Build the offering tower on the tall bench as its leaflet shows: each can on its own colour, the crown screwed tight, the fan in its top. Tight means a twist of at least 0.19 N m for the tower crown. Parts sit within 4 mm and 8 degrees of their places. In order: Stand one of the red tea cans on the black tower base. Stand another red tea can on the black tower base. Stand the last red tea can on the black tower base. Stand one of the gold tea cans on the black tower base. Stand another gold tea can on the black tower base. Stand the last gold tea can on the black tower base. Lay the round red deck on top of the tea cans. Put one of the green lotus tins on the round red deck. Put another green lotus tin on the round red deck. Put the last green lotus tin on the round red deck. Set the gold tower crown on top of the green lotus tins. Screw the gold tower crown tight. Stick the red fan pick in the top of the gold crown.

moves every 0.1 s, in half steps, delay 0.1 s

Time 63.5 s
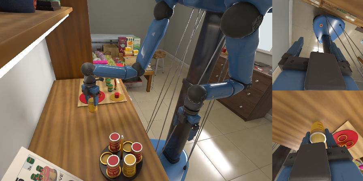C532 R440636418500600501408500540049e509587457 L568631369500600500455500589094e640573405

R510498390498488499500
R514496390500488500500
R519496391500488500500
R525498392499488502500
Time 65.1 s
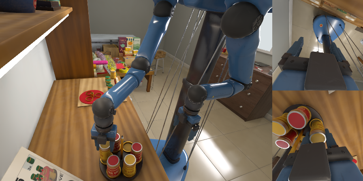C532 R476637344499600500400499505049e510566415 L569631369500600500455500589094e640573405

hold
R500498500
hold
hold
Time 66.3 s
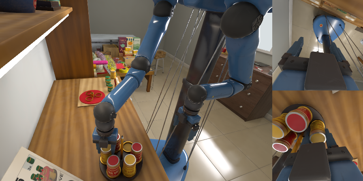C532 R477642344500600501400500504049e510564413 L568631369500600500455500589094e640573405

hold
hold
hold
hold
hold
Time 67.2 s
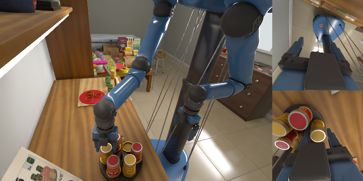C532 R476638344499600500400499504062e511565415 L568631369500600500455500589094e640573405

R497460553498516499500
R494476582500522500500
R493488603500524500500
R493492610500526500500
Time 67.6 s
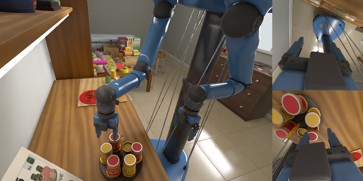C532 R475630357499600499401500517071e513575426 L568631369500600500455500589094e640573405

R491496613500526500500
R489496612501526498500
R489498612501526498500
R490500610502526501500
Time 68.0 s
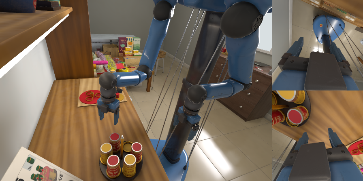C532 R473629382500600499407500536071e518586444 L568631369500600500455500589094e640573405

R489500612502524501500
R489500612500524500500
R489500612501526498500
R489500612503526499500
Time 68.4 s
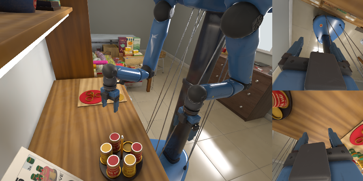C532 R471628406499600498415500552071e525592460 L568631369500600500455500589094e640573405

R489502612502526501500
R489502612502526501500
R489502612502526501500
R489500612502526501500
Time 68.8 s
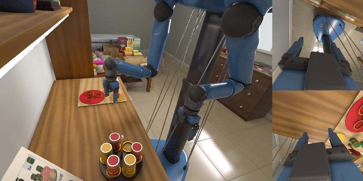C532 R469628430499600499427500568071e533594471 L568631369500600500455500589094e640573405

R487500611503526499500
R487502611503526499500
R489502612502524501500
R488502614502524501500
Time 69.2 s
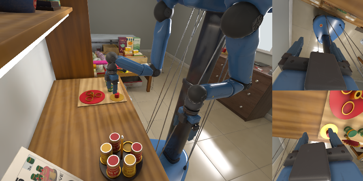C532 R466628454499600499441500581071e540594475 L568631369500600500455500589094e640573405

R488502614503526499500
R487502611503526499500
R487502611503526499500
R488502614503526499500
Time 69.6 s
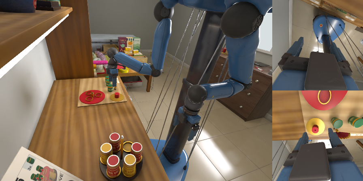C532 R464628479499600499457500590071e541594474 L569631369500600500455500589094e640573405

R488500614502526501500
R486502613502526501500
R486502613503526499500
R485502614503524499500
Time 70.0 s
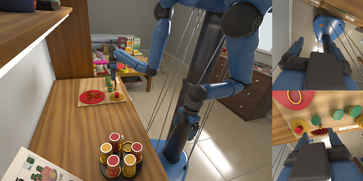C532 R461629503499600499476500597071e535594476 L568631369500600500455500589094e640573405

R485502614501524498500
R483504613501526498500
R483504613503526499500
R484504612503526499500
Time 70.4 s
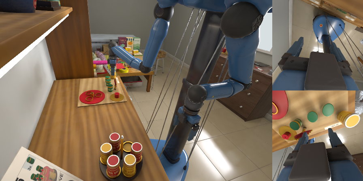C532 R458629527499600500494500600071e524592484 L568631369500600500455500589094e640573405

R483506606500526500500
R483506596500526500500
R485508578503524499500
R491510558503522499500
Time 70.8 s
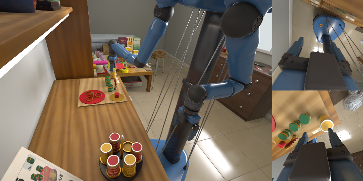C532 R455630549500600499513501599071e514588496 L568631369500600500455500589094e640573405

R494512539500520500500
R496512521500518500500
R496506509
hold
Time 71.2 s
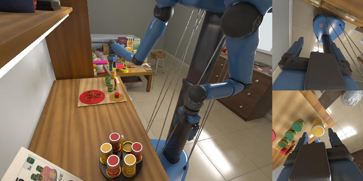C532 R453633556500600499527500596071e511585502 L568631369500600500455500589094e640573405

R500500500
hold
hold
hold
R503514499
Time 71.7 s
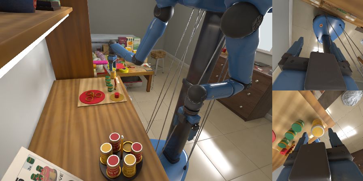C532 R453633556500600500527500596071e510585502 L568631369500600500455500589094e640573405

R504528498
R504540498
R500542500
R500534500
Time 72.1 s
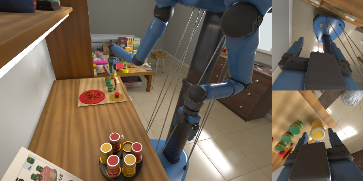C532 R454640556500600500527500596071e511586501 L568631369500600500455500589094e640573405

R500520500
R500508500
R500502500
hold
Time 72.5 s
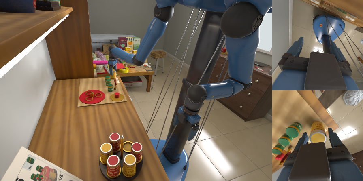C532 R454644556500600500527500596071e511586501 L568631369500600500455500589094e640573405

R500500500500502500466
hold
hold
hold
hold
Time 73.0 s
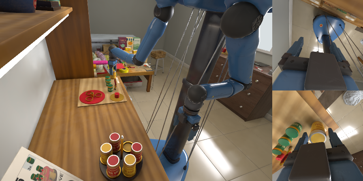C532 R454644556500600500528500596068e511586501 L568631369500600500455500589094e640573405

hold
hold
hold
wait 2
R500486500502500501500
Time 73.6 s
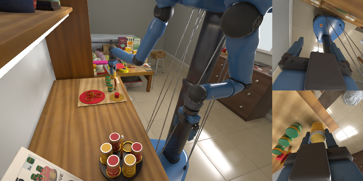C532 R454644556500600500528500596049e511586501 L568631369500600500455500589094e640573405

R499470497
R498448489501500503500
R495430475501500503500
R488432452502500501500
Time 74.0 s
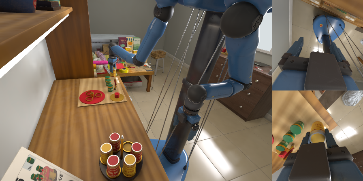C532 R453636555499600501528500596049e512586500 L568631369500600500455500589094e640573405

R484444430502500501500
R484460411501500503500
R490476398501500503500
R500488395501500503500
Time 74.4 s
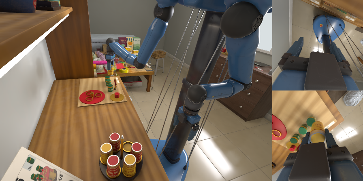C532 R450625538497600503528498596049e514588493 L568631369500600500455500589094e640573405

R508496393499500504500
R513500392
R516500391498500503500
R519500393
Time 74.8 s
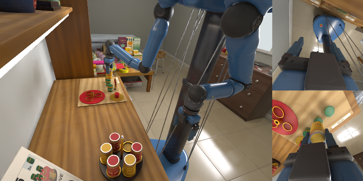C532 R452624514494600503528499596049e522592483 L568631369500600500455500589094e640573405

R524500394498500503500
R530500395
R533500398496500502500
R538502398
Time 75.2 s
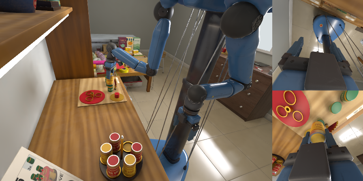C532 R457624491492600502528500596049e534594476 L568631369500600500455500589094e640573405

R540502399494500501500
R542502399
R542502399496500499500
R544502400496500499500
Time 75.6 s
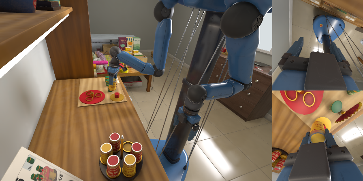C532 R466625469491600500528502596049e545594475 L568631369500600500455500589094e640573405

R544502400494500498500
R544502400
R544504400494500498500
R544504400
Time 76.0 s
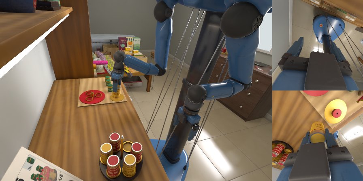C532 R476625447492600498528504596049e549593479 L568631369500600500455500589094e640573405

R542504399495500497500
R541504398496498495500
R541504398
R539504396498500496500
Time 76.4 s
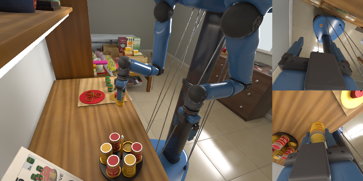C532 R485626425494600495528506596049e545594480 L568631369500600500455500589094e640573405

R537504395
R533504395499500494500
R530506395
R527508393499500497500
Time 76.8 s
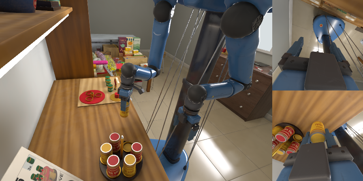C532 R493627403496600495528505596049e537594471 L568631369500600500455500589094e640573405

R525510392501500498500
R522510393502500497500
R519512393
R513516399501500498500
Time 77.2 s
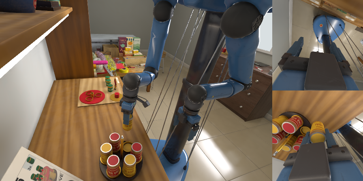C532 R499630379498600497528503596049e530591455 L568631369500600500455500589094e640573405

R509518410501500498500
R506522432501502498500
R503526454501500498500
R501524477501500498500
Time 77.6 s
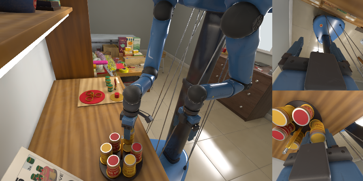C532 R501635362499600499529501596049e527586439 L568631368500600500455500589094e640573405

R499520490
R499512497500500500500
hold
hold
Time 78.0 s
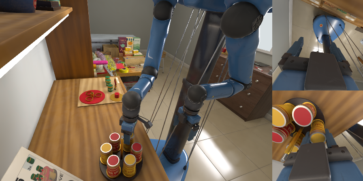C532 R501639360500600500529500596049e526585436 L568631369500600500455500589094e640573405

hold
R500502500
R500506500
R500508500
R500510500
R500510500
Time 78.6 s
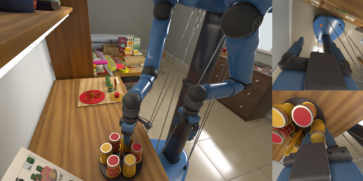C532 R501640360500600500529500596049e526585436 L568631369500600500455500589094e640573405

R502510501500500500514
R502506501500500500513
hold
hold
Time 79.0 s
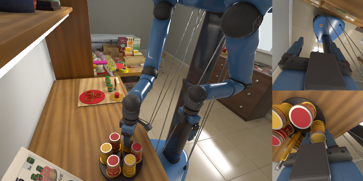C532 R501642360500600500529500596049e526585436 L568631369500600500455500589094e640573405

hold
hold
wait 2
R500486500
R499470502
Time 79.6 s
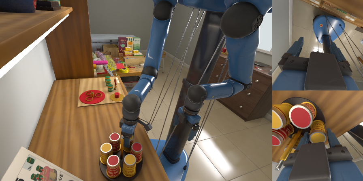C532 R501642360500600500529500596062e526585436 L568631369500600500455500589094e640573405

R499452502
R496446507500498500482
R480462527500494500500
R464484551501492498500
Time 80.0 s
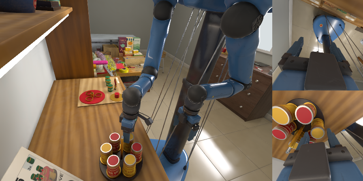C532 R500633361500600499528501596062e526585436 L569631369500600500455500589094e640573405

R449496572501492498500
R440500585502492501500
R437502590502494501500
R437502590500494500500
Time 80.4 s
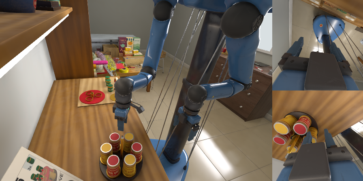C532 R490631375500600500522500598044e525588446 L568631369500600500455500589094e640573405

R438500591502492501500
R438500591502492501500
R438502591502492501500
R438504591502492501500
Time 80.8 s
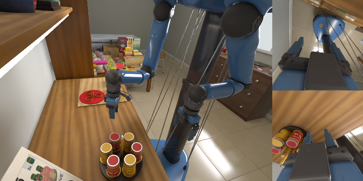C532 R476631395500600500517500599044e524591456 L568631369500600500455500589094e640573405

R437504593502492501500
R435502592502492501500
R437502590502492501500
R437504590502492501500
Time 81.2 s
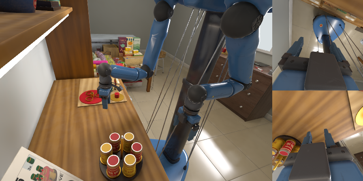C532 R462632416500600500511500599044e524592463 L568631369500600500455500589094e640573405

R438504591502492501500
R437504590500494500500
R437506590500494500500
R437508590501492503500
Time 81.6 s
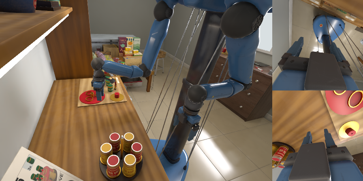C532 R449632435501600499505500600044e520592467 L569631369500600500455500589094e640573405

R437508593501492503500
R438510591502492501500
R441512586502492501500
R446516579502492501500
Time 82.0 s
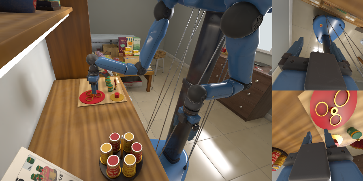C532 R436634456500600499499501600044e513590470 L568631369500600500455500589094e640573405

R456518564502492501500
R467520547502494501500
R483520527502494501500
R492516512
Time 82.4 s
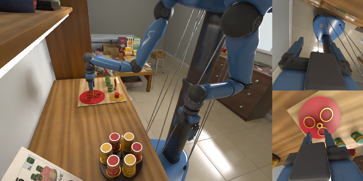C532 R426639470500600499493501600044e506588473 L568631369500600500455500589094e640573405

R499510502502498501500
hold
hold
hold
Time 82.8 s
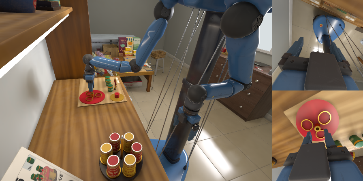C532 R425641471500600500491500600044e505588474 L569631369500600500455500589094e640573405

R500516500
R500534500
R500546500
R500550500
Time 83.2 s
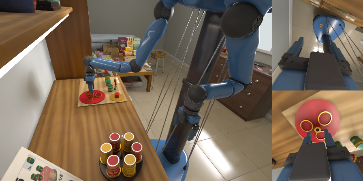C532 R425645471500600500491500600044e505588474 L568631369500600500455500589094e640573405

R500540500
R500524500
hold
R501502498
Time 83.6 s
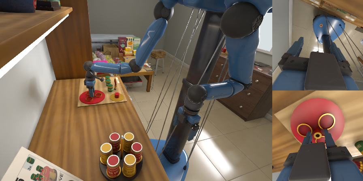C532 R425653471500600500491500600044e505587474 L568631369500600500455500589094e640573405

R501500498500500500460
R500500500500500500460
R500500500500500500460
hold
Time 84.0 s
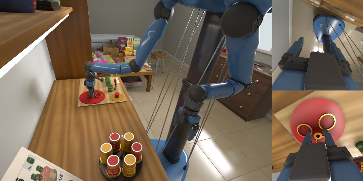C532 R425654471500600500491500600044e505587473 L569631369500600500455500589094e640573405

R500500500500500500468
hold
hold
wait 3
R500486500
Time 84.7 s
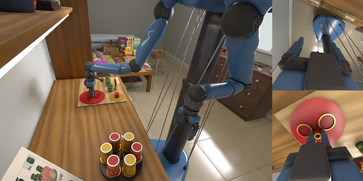C532 R425654471500600500491500600025e505587473 L568631369500600500455500589094e640573405

R499466497499500502500
R499438490498502506500
R500416478499504509500
R501408458499504509500
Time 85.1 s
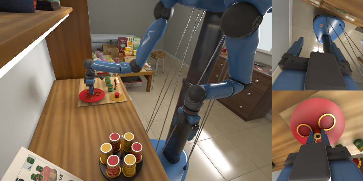C532 R425647470497600500492500600025e507588473 L568631369500600500455500589094e640573405

R504412438499504509500
R510422423497504508500
R515432412496502507500
R521442406496502507500
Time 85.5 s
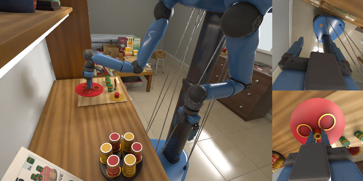C532 R426628458490600499495501600025e508589470 L569631369500600500455500589094e640573405

R527450403494504506500
R536458401492504505500
R541464400492502505500
R545470398492502502500
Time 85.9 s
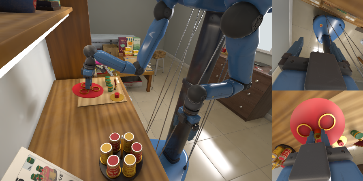C532 R432616437486599495497504600025e510589464 L568631369500600500455500589094e640573405

R545474398493504500500
R545476398493504500500
R548478397494502498500
R550482399495502497500
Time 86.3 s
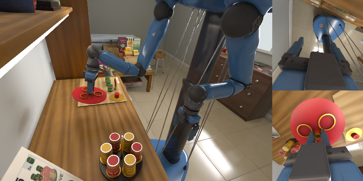C532 R442611414484598491500509600025e512588458 L568631369500600500455500589094e640573405

R551486400494502494500
R551488400494502494500
R551488400496504495500
R553490401499504494500
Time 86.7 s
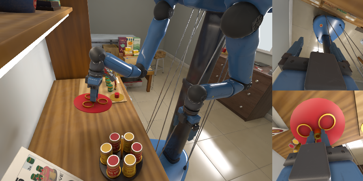C532 R453607392487598488502512599025e512586449 L568631369500600500455500589094e640573405

R556492403500502493500
R560494405500502493500
R565494408502504494500
R570496412504504493500
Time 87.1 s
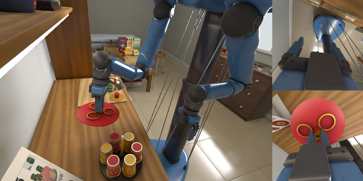C532 R465606371492599489505512599025e512581437 L568631369500600500455500589094e640573405

R574496417504502493500
R576498428504502493500
R575502439506504494500
R566508454508504495500
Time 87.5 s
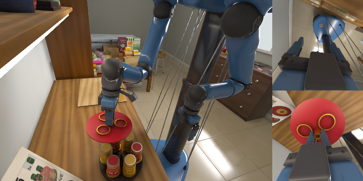C532 R481606352496600493508508599025e515575424 L568631369500600500455500589094e640573405

R550512471508502495500
R530516486506502494500
R515516495505502496500
hold
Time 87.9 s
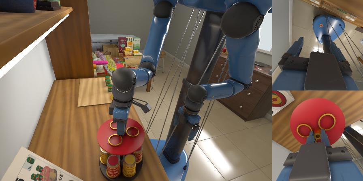C532 R493609345500600499511501599025e519572418 L569631369500600500455500589094e640573405

R500502500
hold
hold
R500502500
